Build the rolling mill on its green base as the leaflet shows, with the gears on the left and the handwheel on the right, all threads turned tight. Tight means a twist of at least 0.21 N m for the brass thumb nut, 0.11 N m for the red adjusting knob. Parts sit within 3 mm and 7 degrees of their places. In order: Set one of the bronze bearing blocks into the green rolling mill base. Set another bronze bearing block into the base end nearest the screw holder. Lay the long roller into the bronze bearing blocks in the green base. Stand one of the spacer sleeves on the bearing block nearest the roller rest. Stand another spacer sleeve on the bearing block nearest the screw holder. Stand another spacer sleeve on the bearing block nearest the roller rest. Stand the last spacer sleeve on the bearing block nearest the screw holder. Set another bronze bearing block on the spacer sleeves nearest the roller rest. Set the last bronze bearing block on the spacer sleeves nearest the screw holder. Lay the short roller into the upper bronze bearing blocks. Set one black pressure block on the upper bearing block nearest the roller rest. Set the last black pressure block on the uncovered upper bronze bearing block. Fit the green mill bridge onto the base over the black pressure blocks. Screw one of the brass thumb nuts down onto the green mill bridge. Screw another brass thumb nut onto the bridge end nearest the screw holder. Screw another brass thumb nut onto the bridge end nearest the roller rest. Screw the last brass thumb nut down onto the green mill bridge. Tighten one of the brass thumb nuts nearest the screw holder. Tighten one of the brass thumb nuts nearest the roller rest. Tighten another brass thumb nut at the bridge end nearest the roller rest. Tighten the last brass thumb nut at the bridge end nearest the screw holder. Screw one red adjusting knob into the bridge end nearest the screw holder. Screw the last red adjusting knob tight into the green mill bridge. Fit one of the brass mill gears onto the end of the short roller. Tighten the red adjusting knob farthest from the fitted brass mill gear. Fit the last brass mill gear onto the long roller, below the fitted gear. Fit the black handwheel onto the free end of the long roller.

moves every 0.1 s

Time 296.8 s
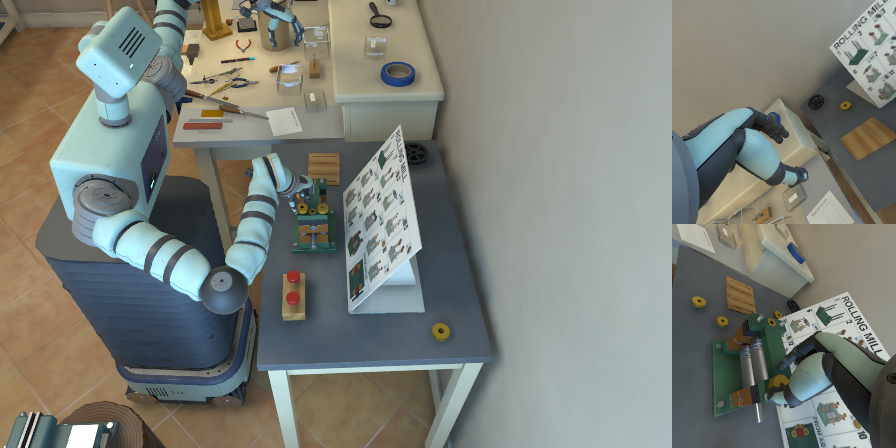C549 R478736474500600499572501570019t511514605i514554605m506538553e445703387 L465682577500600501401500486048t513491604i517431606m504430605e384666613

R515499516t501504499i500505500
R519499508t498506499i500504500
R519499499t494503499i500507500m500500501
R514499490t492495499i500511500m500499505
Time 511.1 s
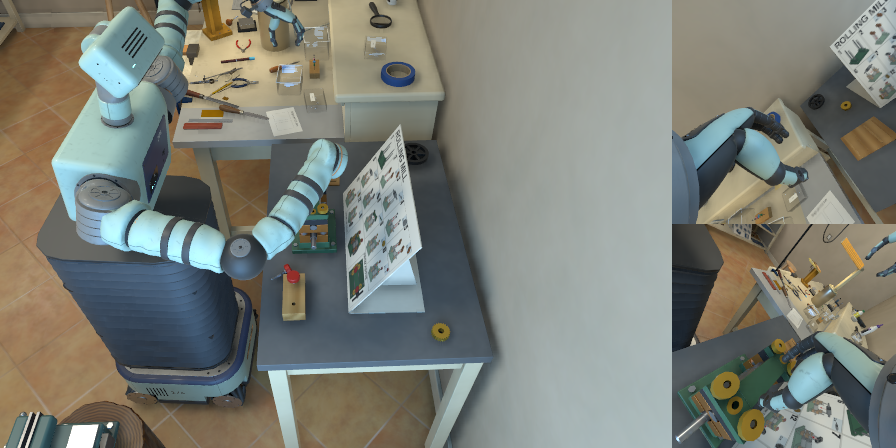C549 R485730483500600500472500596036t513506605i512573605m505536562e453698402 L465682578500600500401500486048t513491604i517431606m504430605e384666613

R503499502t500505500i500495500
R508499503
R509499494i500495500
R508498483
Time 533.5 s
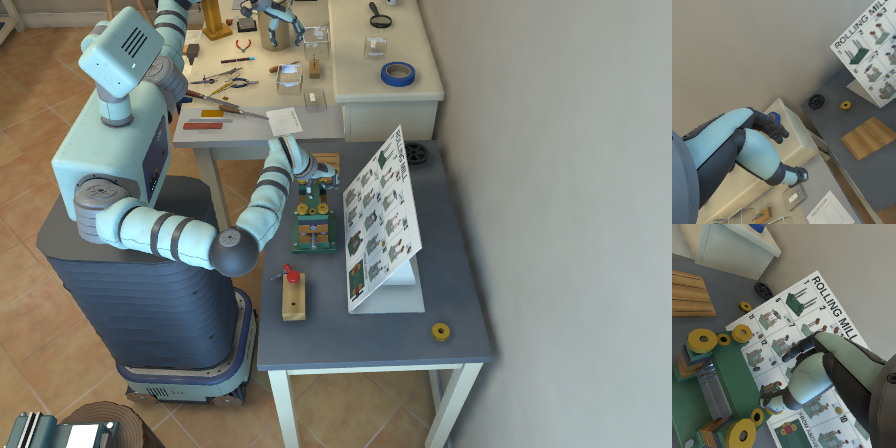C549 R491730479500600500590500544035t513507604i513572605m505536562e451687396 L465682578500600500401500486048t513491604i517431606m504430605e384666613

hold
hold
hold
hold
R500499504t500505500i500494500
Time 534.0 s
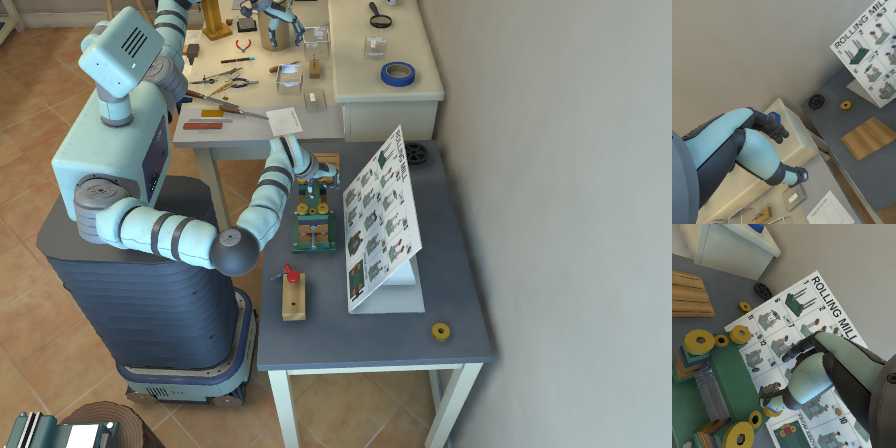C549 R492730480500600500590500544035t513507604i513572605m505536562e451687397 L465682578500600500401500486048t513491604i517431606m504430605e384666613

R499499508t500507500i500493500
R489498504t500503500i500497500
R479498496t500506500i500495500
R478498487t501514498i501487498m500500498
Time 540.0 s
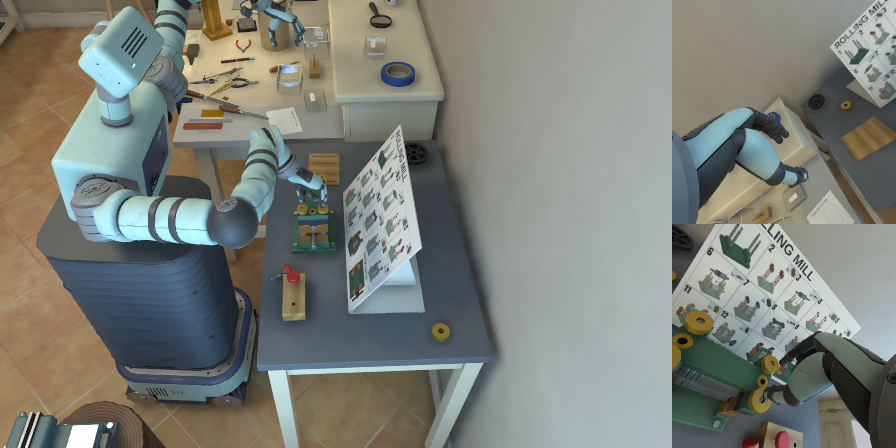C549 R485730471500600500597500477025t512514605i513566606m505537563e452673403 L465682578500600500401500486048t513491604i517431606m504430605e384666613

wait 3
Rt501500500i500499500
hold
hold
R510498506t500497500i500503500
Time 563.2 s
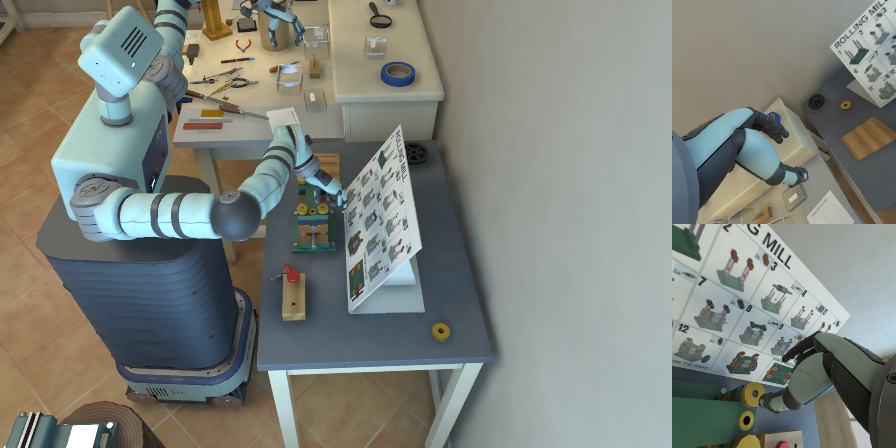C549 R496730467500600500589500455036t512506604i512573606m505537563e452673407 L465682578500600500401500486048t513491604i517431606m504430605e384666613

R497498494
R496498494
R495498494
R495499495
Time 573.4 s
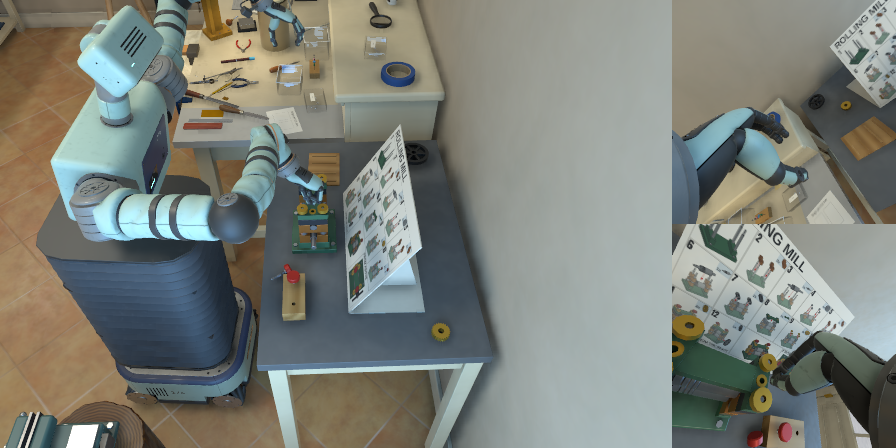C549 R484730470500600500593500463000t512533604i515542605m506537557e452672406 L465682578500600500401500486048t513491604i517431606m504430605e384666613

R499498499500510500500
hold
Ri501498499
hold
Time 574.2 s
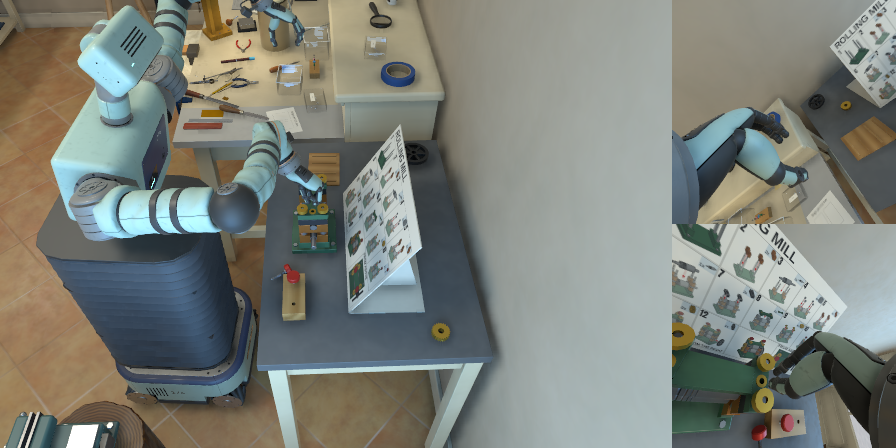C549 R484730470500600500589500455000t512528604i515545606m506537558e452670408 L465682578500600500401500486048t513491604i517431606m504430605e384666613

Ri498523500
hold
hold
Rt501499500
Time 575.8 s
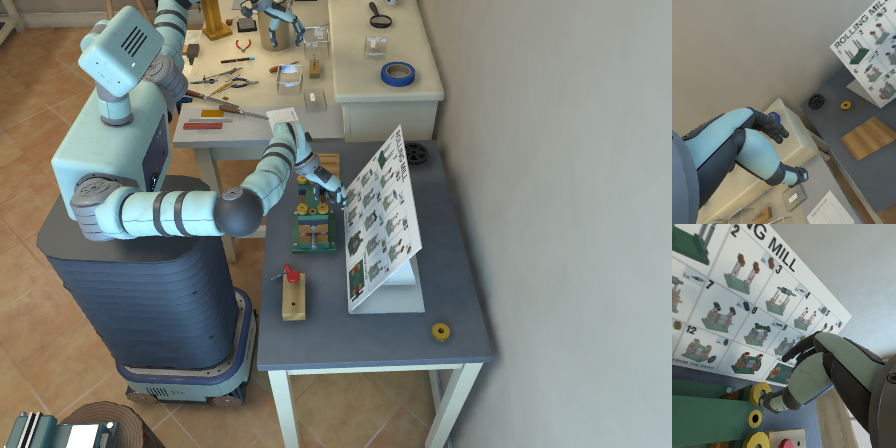C549 R496730470500600500589500455036t513506604i513573605m506537562e453673409 L465682578500600500401500486048t513491604i517431606m504430605e384666613

R499498499
Re501504500
hold
hold
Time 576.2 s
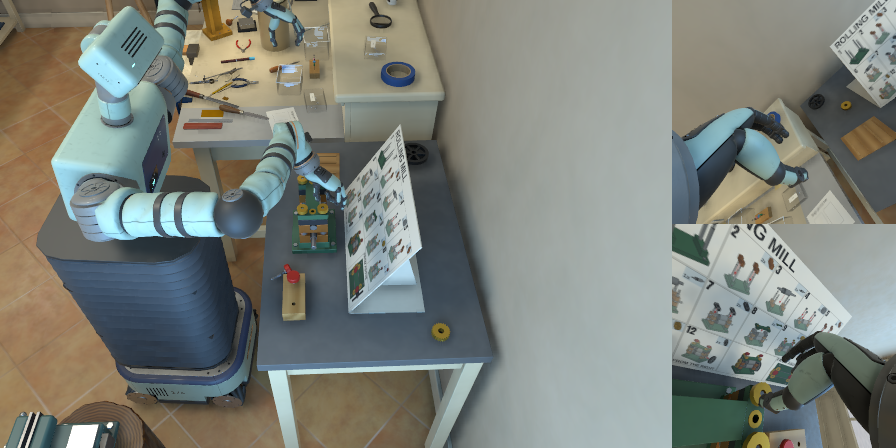C549 R496730470500600500589500455036t513506604i513573605m506537562e453674409 L465682578500600500401500486048t513491604i517431606m504430605e384666613

R499498498
R499498496
R499499495
R500499494
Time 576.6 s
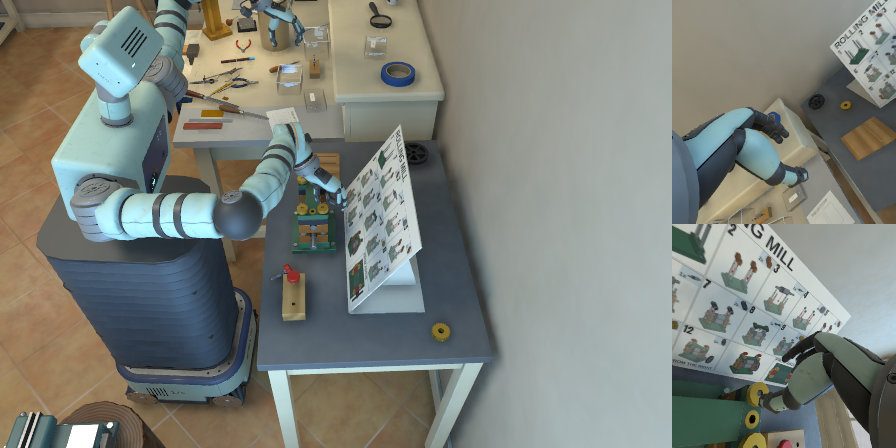C549 R496730469500600500589500455036t513506604i513573605m506537562e453674408 L465682578500600500401500486048t513491604i517431606m504430605e384666613

R500498493
R499498493
R498499494
R497499494
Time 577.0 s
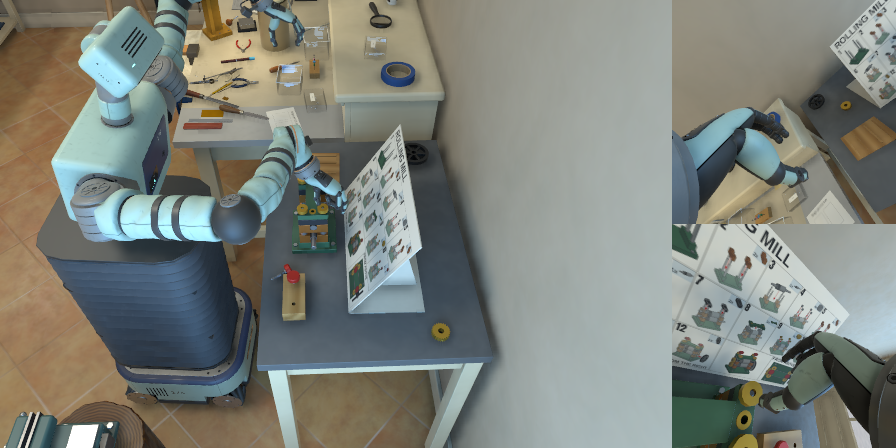C549 R496730466500600500589500455036t513506604i513573605m506537562e453674406 L465682578500600500401500486048t513491604i517431606m504430605e384666613

R496499494
R496499495
R495498495
R495498495
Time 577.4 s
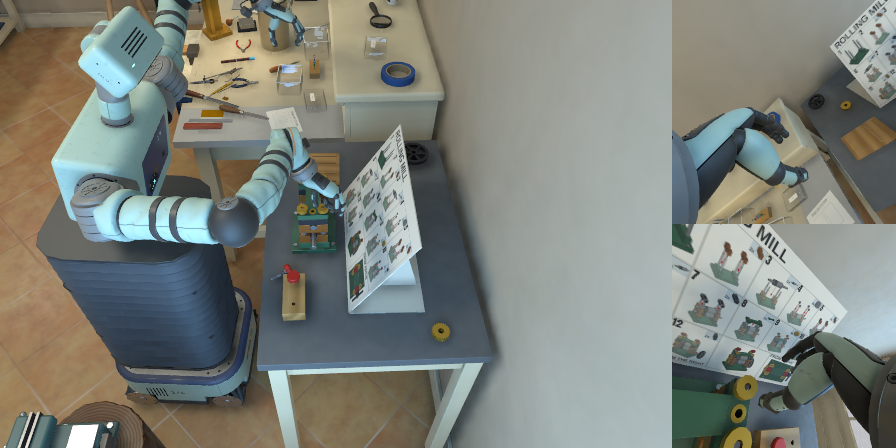C549 R494730464500600500589500455036t513506604i513573605m506537562e452674404 L465682578500600500401500486048t513491604i517431606m504430605e384666613

R494499496
R493499497
R494498498
R494498499
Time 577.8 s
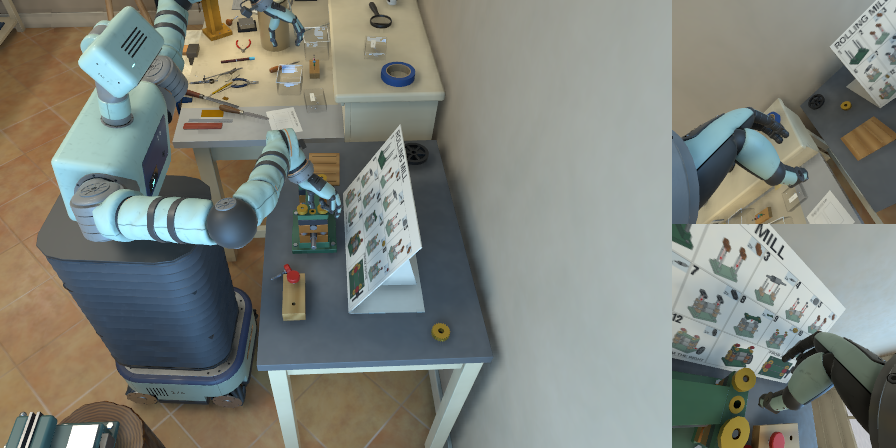C549 R492730463500600500589500455036t513506604i513573605m506537562e451673402 L465682578500600500401500486048t513491604i517431606m504430605e384666613

R493499500
R493498501
R494498501
R494499502
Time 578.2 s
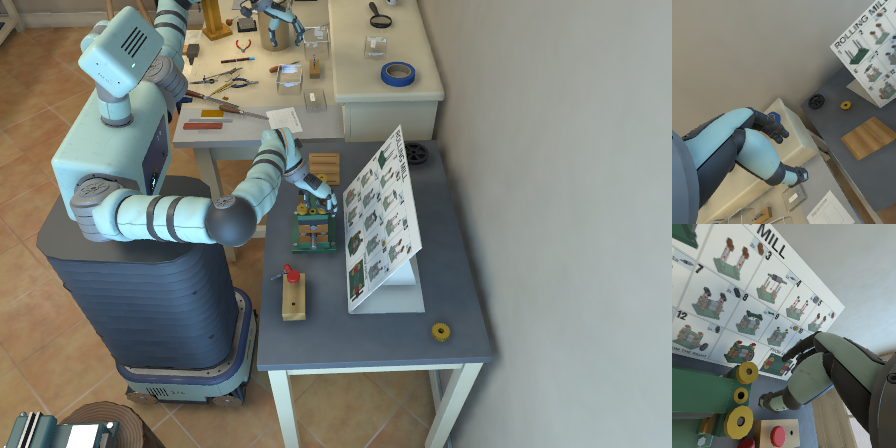C549 R490730464500600500589500455036t513506604i513573605m506537562e451672403 L465682578500600500401500486048t513491604i517431606m504430605e384666613

R495499503
R495498503
R496498503
R497499504
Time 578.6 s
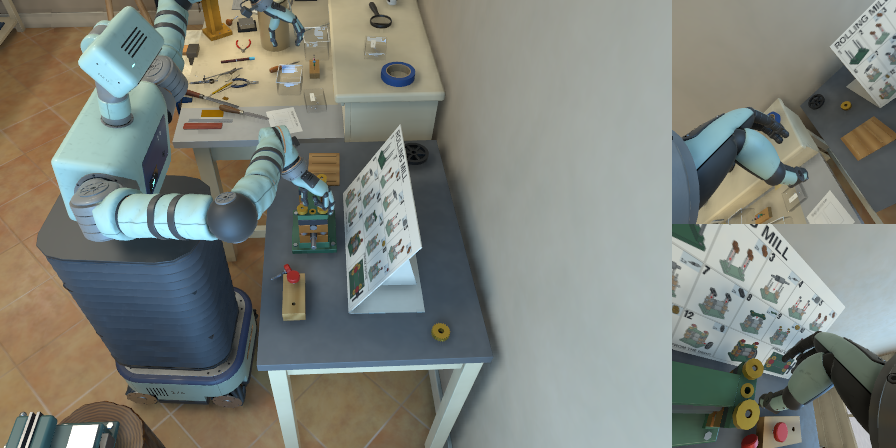C549 R488730466500600500589500455036t513506604i513573605m506537562e451671404 L465682578500600500401500486048t513491604i517431606m504430605e384666613

R497499504
R498498504
R499498505
R500499505
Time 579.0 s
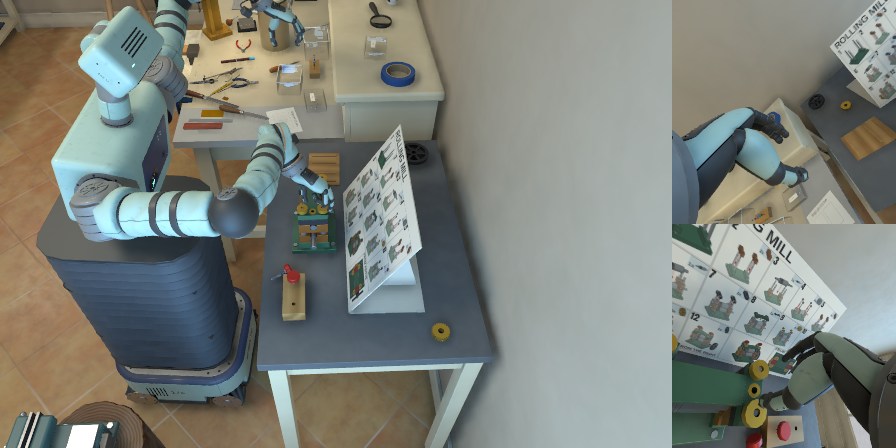C549 R488730468500600500589500455036t513506604i513573605m506537562e452671407 L465682578500600500401500486048t513491604i517431606m504430605e384666613

R501499504
R502498504
R502498504
R502499503
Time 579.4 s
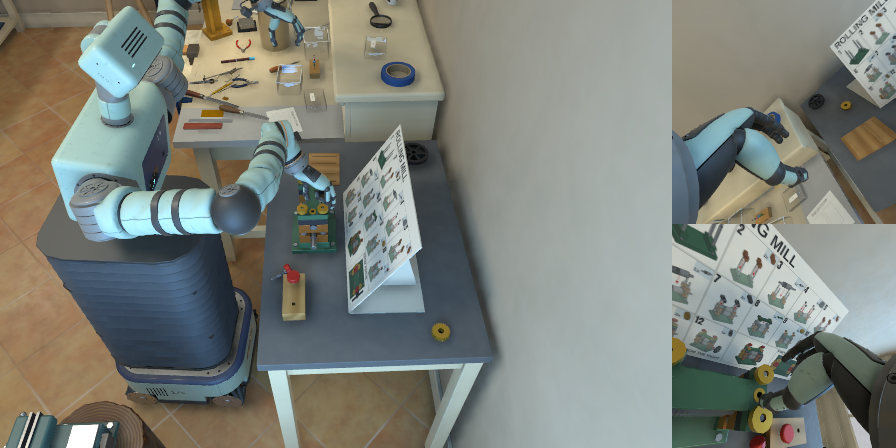C549 R489730471500600500589500455036t513506604i513573605m506537562e453671409 L465682578500600500401500486048t513491604i517431606m504430605e384666613

R503499502
R504498501
R504498500
R504499500
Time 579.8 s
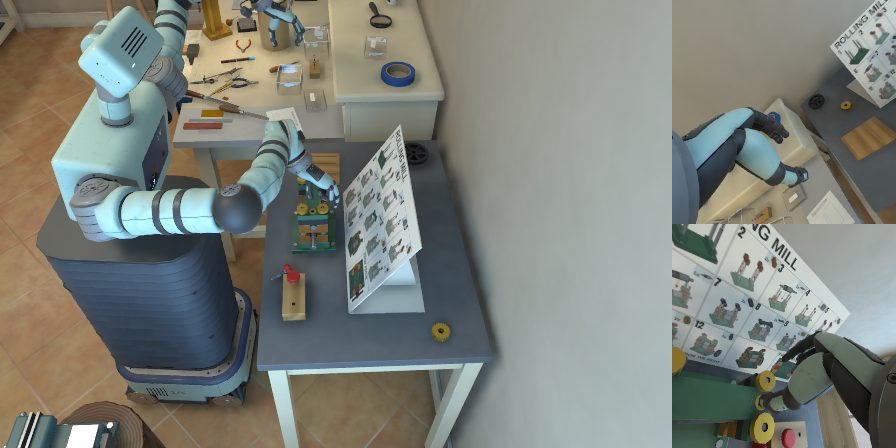C549 R491730471500600500589500455036t513506604i513573605m506537562e453672410 L465682578500600500401500486048t513491604i517431606m504430605e384666613

R504499499
R504498499e502508501
R504498498e501506499
R504499496e501505500
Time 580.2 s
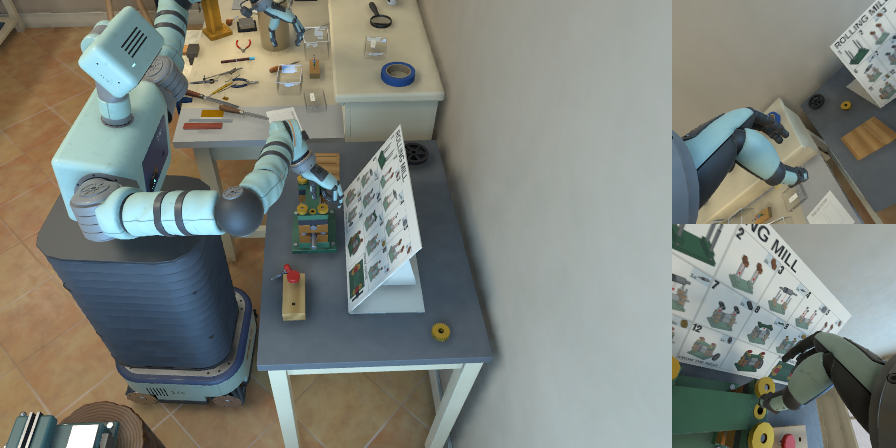C549 R494730471500600500589500455036t513506604i513573605m506537562e453673410 L465682578500600500401500486048t513491604i517431606m504430605e384666613

R503499496
R503499496
R503498495
R501498494
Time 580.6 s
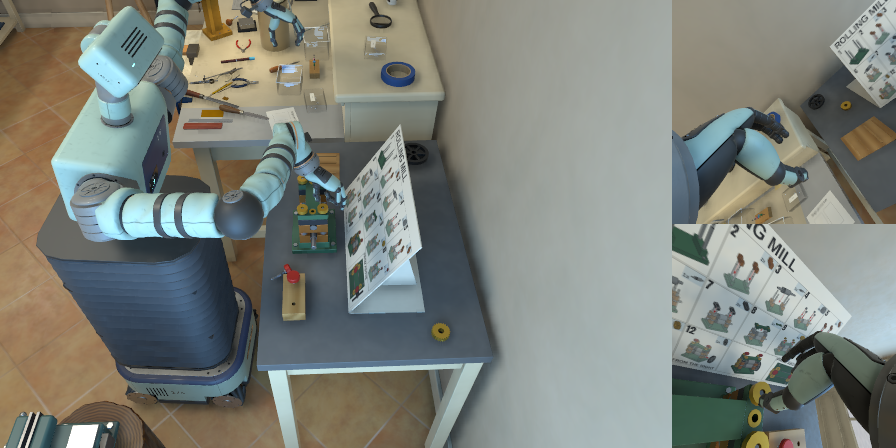C549 R496730469500600500589500455036t513506604i513573605m506537562e453674409 L465682578500600500401500486048t513491604i517431606m504430605e384666613

R501498494
R501498494
R499499493
R498499493
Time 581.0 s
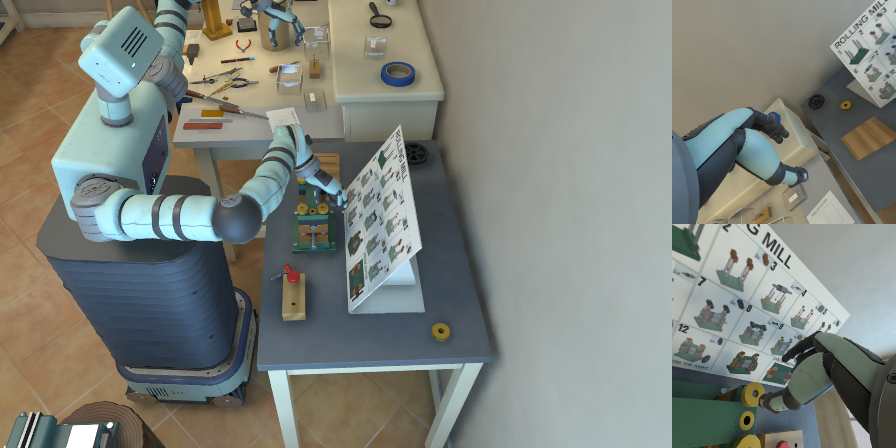C549 R496730467500600500589500455036t513506604i513573605m506537562e453675406 L465682578500600500401500486048t513491604i517431606m504430605e384666613

R498498494
R497498494
R496499494
R495499495
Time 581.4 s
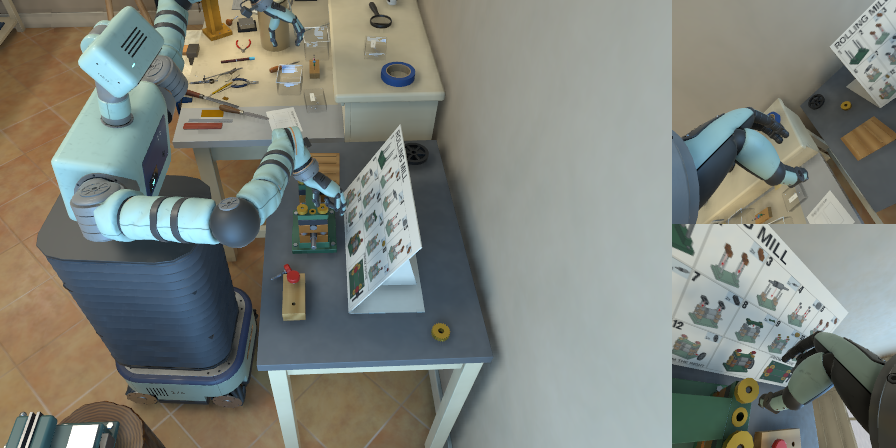C549 R495730465500600500589500455036t513506604i513573605m506537562e452674404 L465682578500600500401500486048t513491604i517431606m504430605e384666613

R495498496
R495498496
R494499497
R493499497
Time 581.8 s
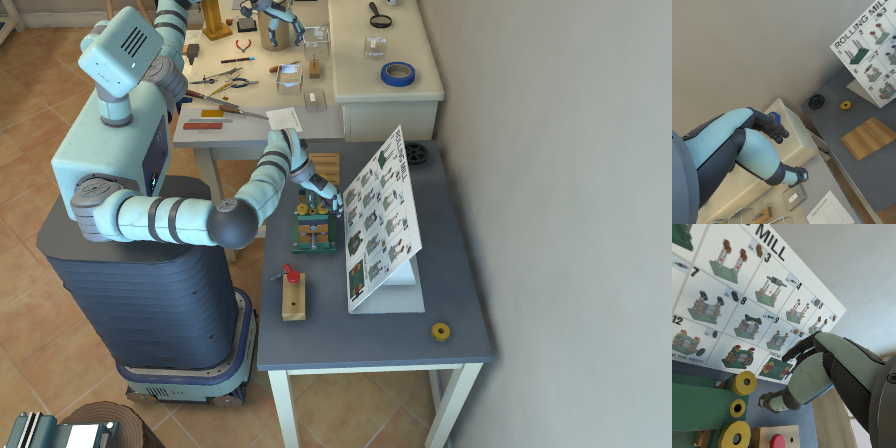C549 R493730464500600500589500455036t513506604i513573605m506537562e452674403 L465682578500600500401500486048t513491604i517431606m504430605e384666613

R493498498
R493498499
R494499500
R494499501
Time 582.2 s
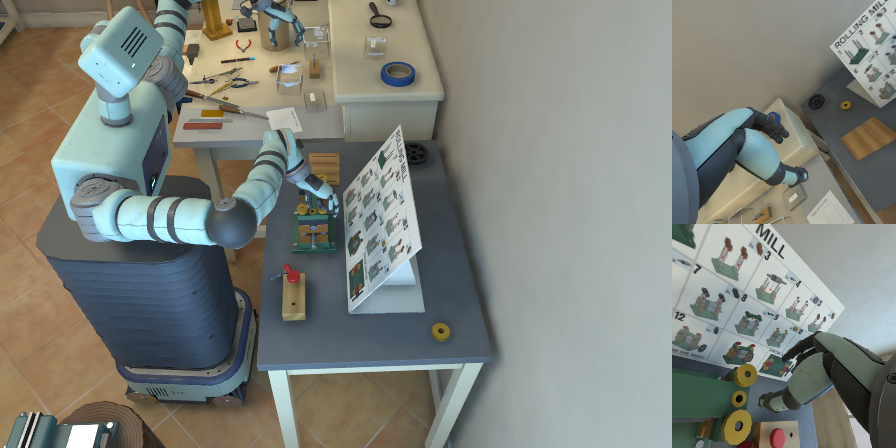C549 R491730464500600500589500455036t513506604i513573605m506537562e451673402 L465682578500600500401500486048t513491604i517431606m504430605e384666613

R494498502
R494498502
R494499503
R496499504
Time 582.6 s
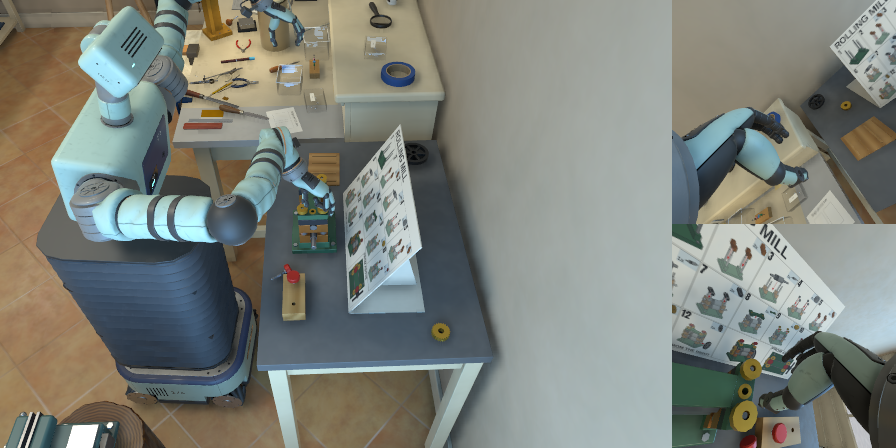C549 R488730465500600500589500455036t513506604i513573605m506537562e451672403 L465682578500600500401500486048t513491604i517431606m504430605e384666613

R497498504
R497498504500500500500
R497499504
R499499504
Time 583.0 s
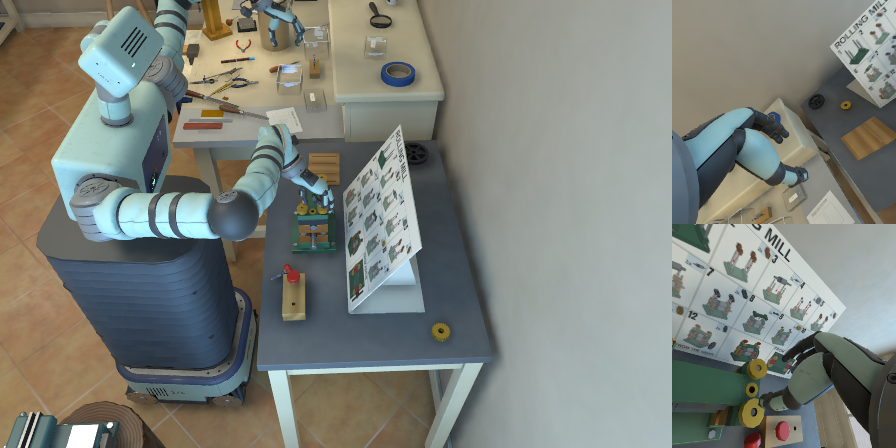C549 R488730467500600500589500455036t513506604i513573605m506537562e452671405 L465682578500600500401500486048t513491604i517431606m504430605e384666613

R500498505
R500498505
R501498504
R502499503
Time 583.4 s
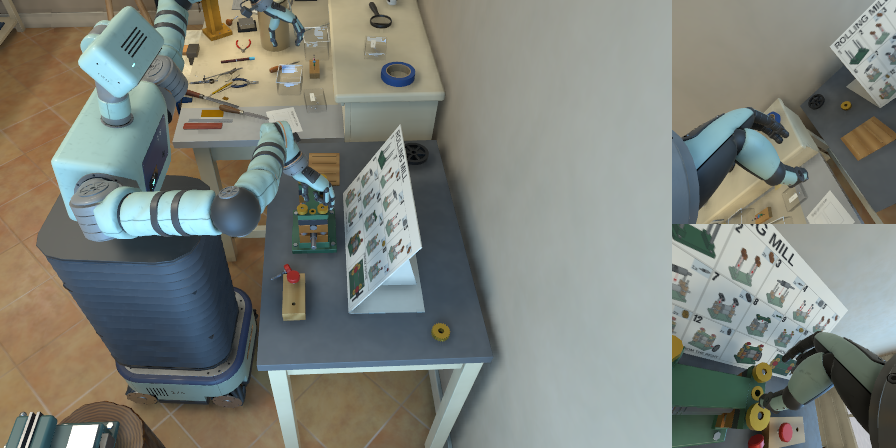C549 R489730470500600500589500455036t513506604i513573605m506537562e452671408 L465682578500600500401500486048t513491604i517431606m504430605e384666613

R502499503
R502498503
R504498502
R504499501
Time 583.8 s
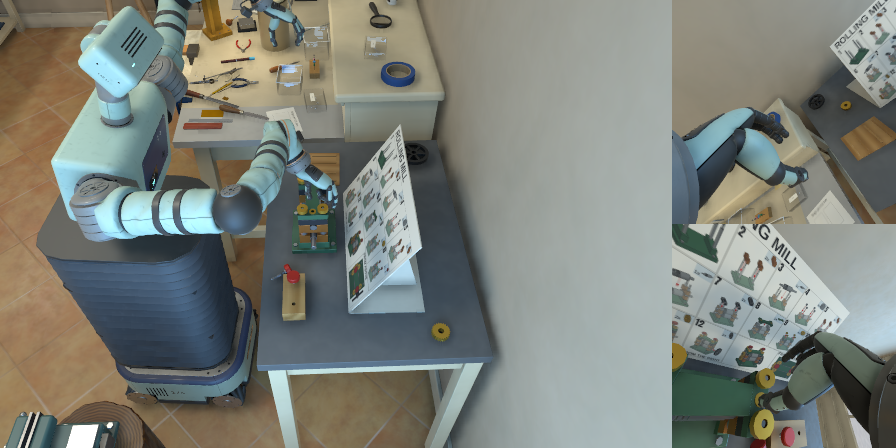C549 R491730471500600500589500455036t513506604i513573605m506537562e453672410 L465682578500600500401500486048t513491604i517431606m504430605e384666613

R504499500
R504498500
R504498499
R504499498
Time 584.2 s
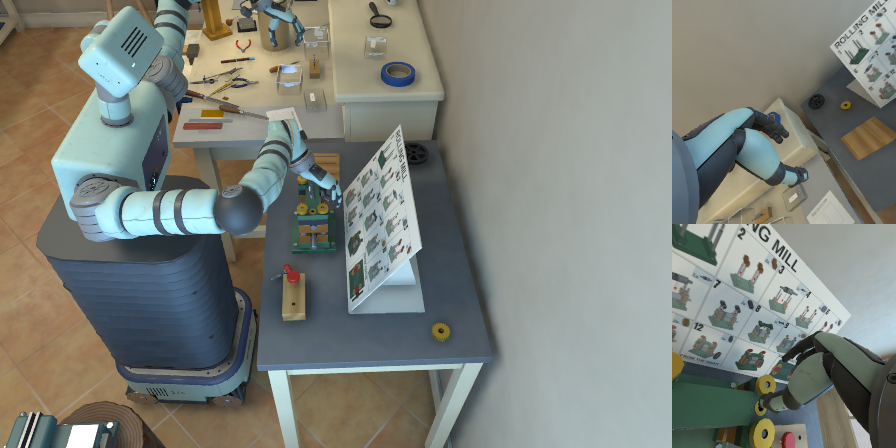C549 R493730471500600500589500455036t513506604i513573605m506537562e453673410 L465682578500600500401500486048t513491604i517431606m504430605e384666613

R504499497
R504498496
R503498495
R502499495
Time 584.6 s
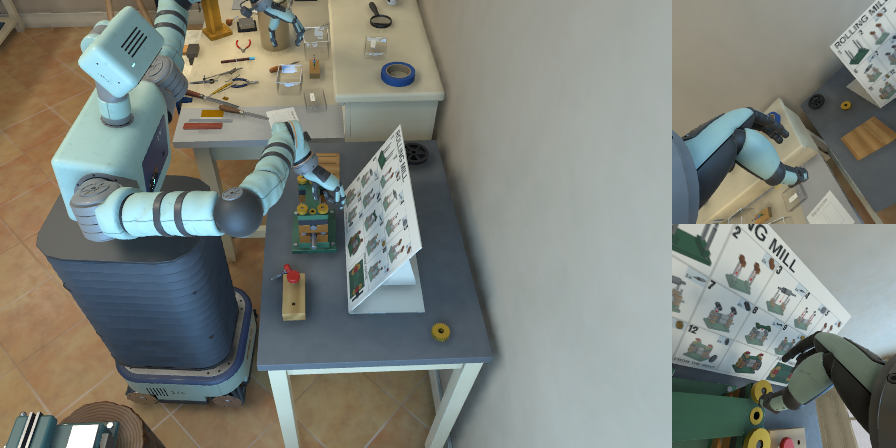C549 R495730470500600500589500455036t513506604i513573605m506537562e453673409 L465682578500600500401500486048t513491604i517431606m504430605e384666613

R501499497
hold
hold
R503498503t500503500i500498500
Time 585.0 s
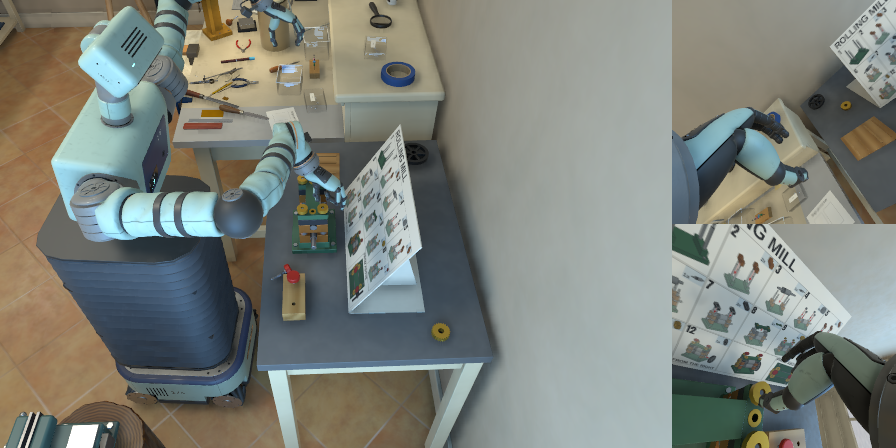C549 R496730470500600500589500455036t513506604i513573605m506537562e453674409 L465682578500600500401500486048t513491604i517431606m504430605e384666613

R505498506t500506500i500495500
R495499510
R484499512t500501500i500499500
R478498508t500507500i500493500m500500499
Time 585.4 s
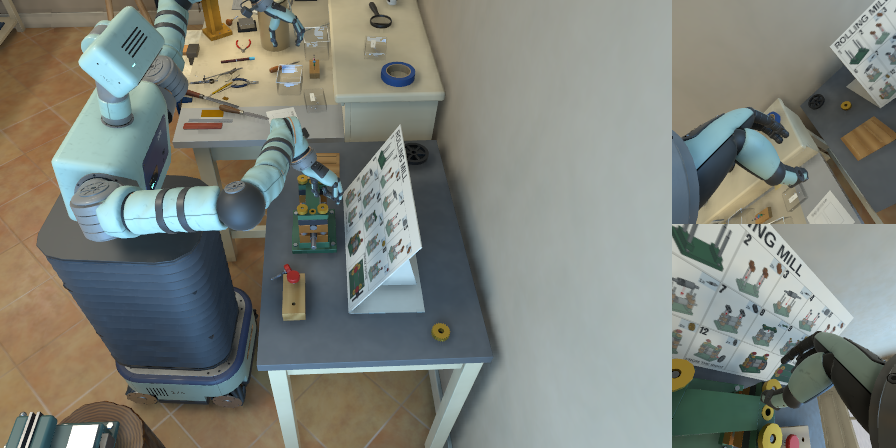C549 R492730475500600500589500455029t513511604i513568605m506537562e454673413 L465682578500600500401500486048t513491604i517431606m504430605e384666613

R477498501500497500500t500501500i500498500m499500500e499498496
R482499494500481500500t501508499i501492499m500500499e498514475
R489500490500463500500t500498500i500502500m500500501
R492500487500456500500
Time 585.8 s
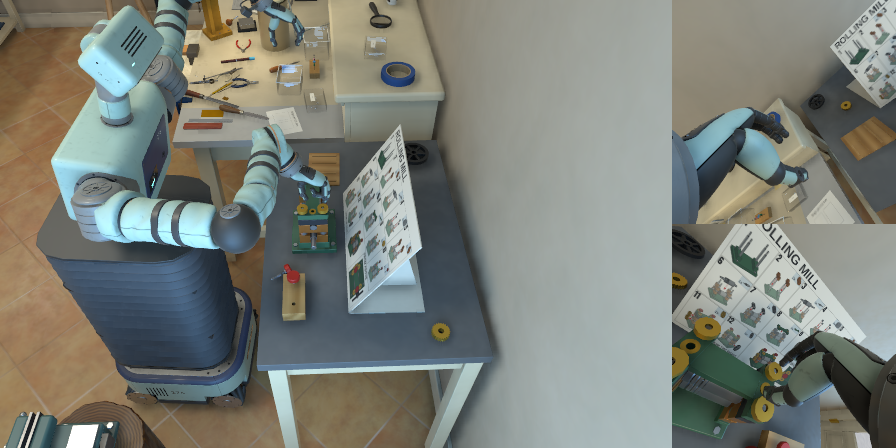C549 R486730472500600500600500491023t513515604i513564605m505537562e452678403 L465682578500600500401500486048t513491604i517431606m504430605e384666613

R492499488500458500500
R495498493500474500500i500501500
hold
hold
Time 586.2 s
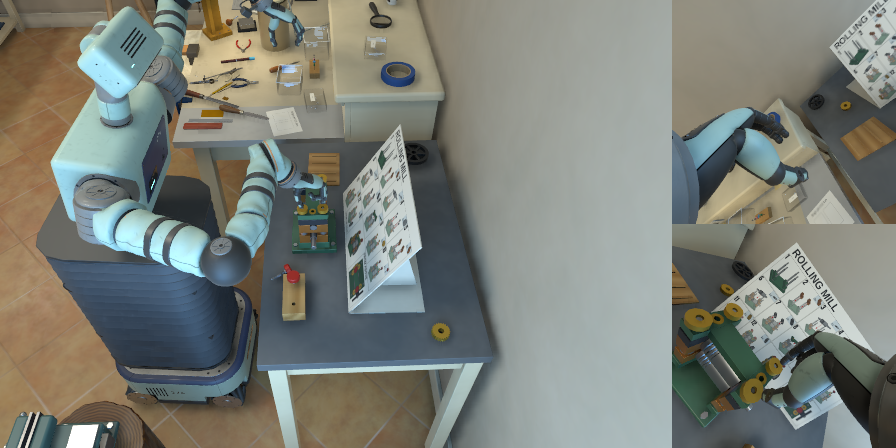C549 R484730470501600500597500523027t513512604i513566605m505537563e448685391 L465682577500600500401500486048t513491604i517431606m504430605e384666613

R499499500500500500500
R499499499
Rt500503500i500497500
Rt500505500i500495500
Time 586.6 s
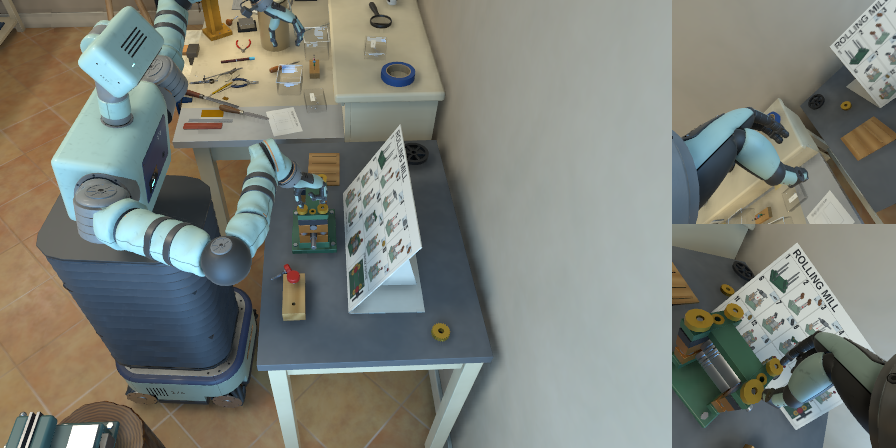C549 R484730470500600500597500523026t513513604i513566605m505537563e448685390 L465682578500600500401500486048t513491604i517431606m504430605e384666613

Rt500505500i500495500
Rt500505500i500495500
Rt500504500i500495500
Rt500504500i500495500
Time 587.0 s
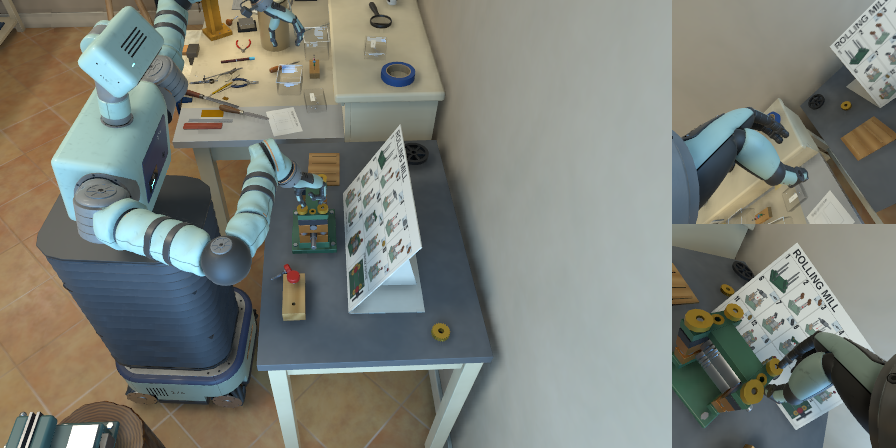C549 R484730470500600500597500523017t513518605i513560605m505537563e448685391 L465682578500600500401500486048t513491604i517431606m504430605e384666613

Rt500504500i500495500
Rt500504500i500495500
Rt500504500i500495500
Rt500504500i500494500
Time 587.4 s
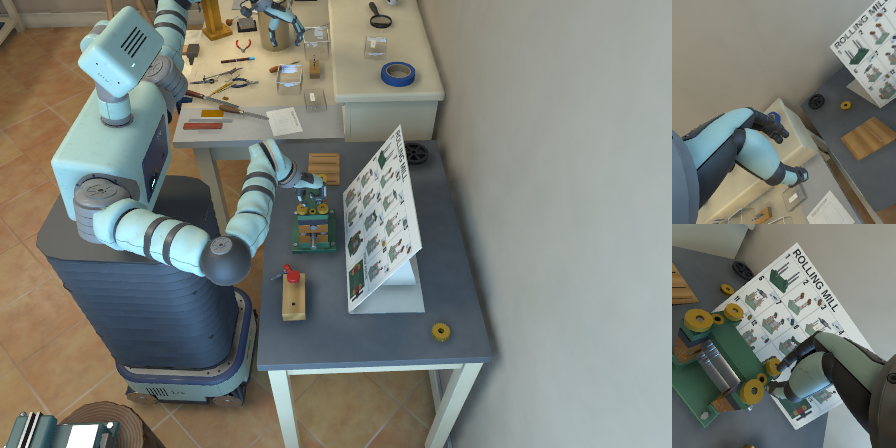C549 R484730470500600500597500523009t513523605i513553606m505537563e448685391 L465682578500600500401500486048t513491604i517431606m504430605e384666613

Rt500504500i500494500
Rt500505500i501494500
Rt500505500i501494500
Rt500505500i501494500
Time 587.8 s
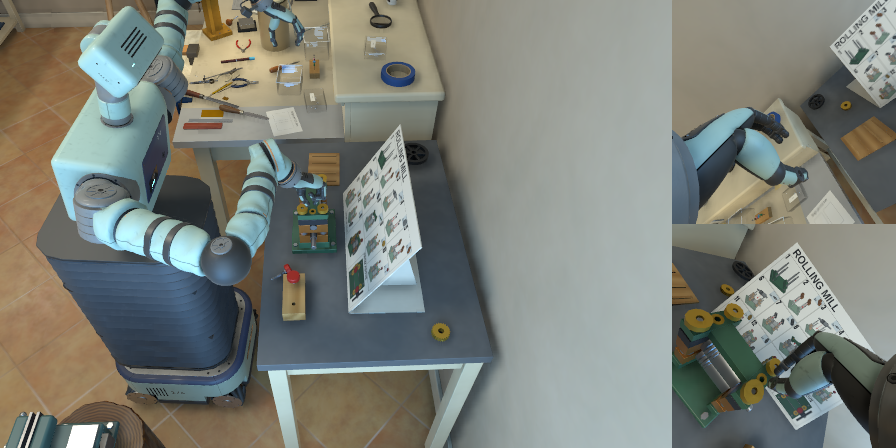C549 R484730470500600500597500523000t513529605i514546606m505537563e448685391 L465682578500600500401500486048t513491604i517431606m504430605e384666613

Rt500505500
Rt499505500i500497499
Rt500505500
Rt500503499i500498499
Rt500505498m500500498
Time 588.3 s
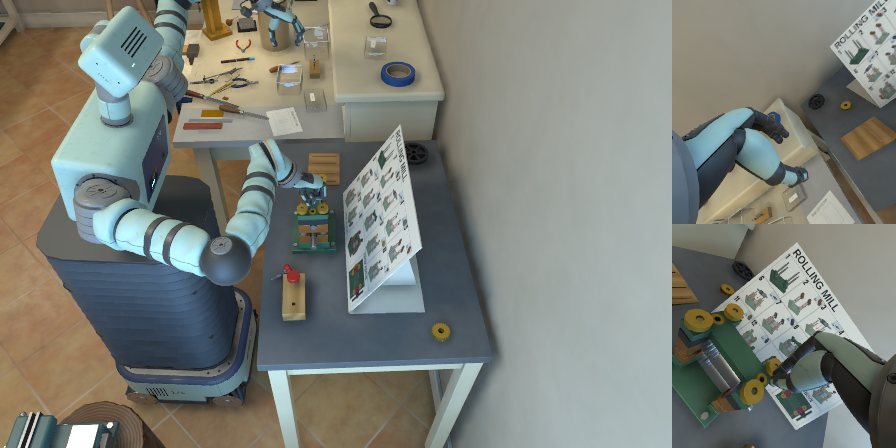C549 R484730470500600500597500523000t513532605i514541605m505537563e448685391 L465682578500600500401500486048t513491604i517431606m504430605e384666613

Rt500504499i500499500
Rm500500499
Rt500505499i500499500
Rt501507498i501496498m500500499
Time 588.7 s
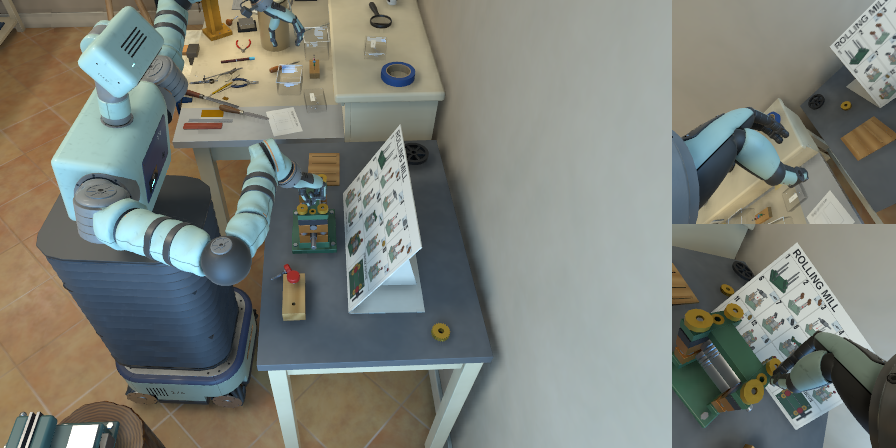C549 R484730470500600500597500523000t512533605i514542605m505537561e448685391 L465682578500600500401500486048t513491604i517431606m504430605e384666613

R499499499500501500500t501506498i501495498m500500498
R498499499501508500500m500500497
R498498499501515500500i501496499
R498498499500517500500m500500498
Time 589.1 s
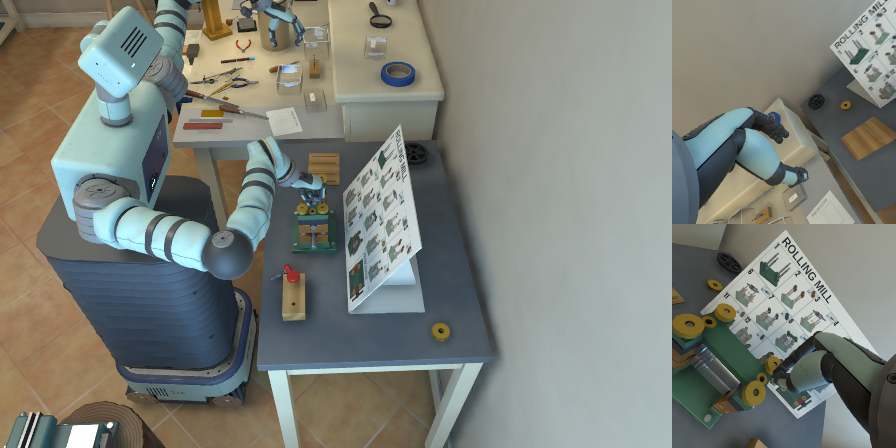C549 R484730470500600501599500511000t512534605i514543605m505537558e449683393 L465682577500600500401500486048t513491604i517431606m504430605e384666613

R498498499500518500500t501504498
R498499499500518500500
R499499499500518500500
R499498499500518500500t500504499
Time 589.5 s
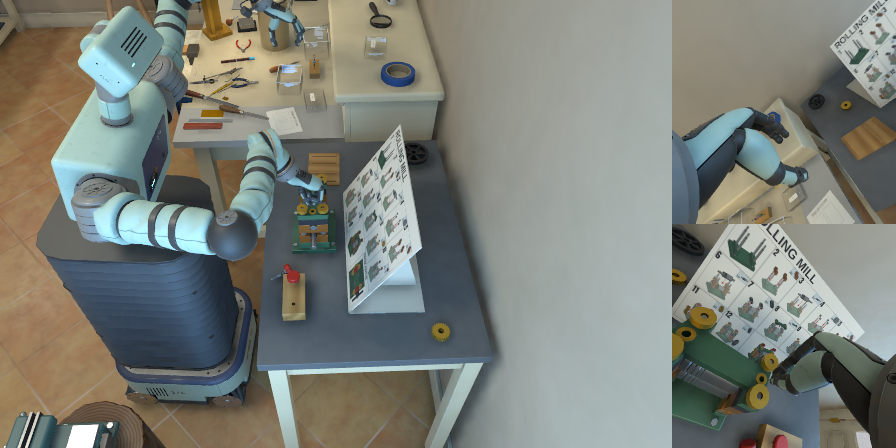C549 R484730470500600501598500480000t513534604i515542605m505537557e451678399 L465682578500600500401500486048t513491604i517431606m504430605e384666613

R499498499500518500500
R499498499500518500500
R499498499500516500500i500497499
R499498499500510500500
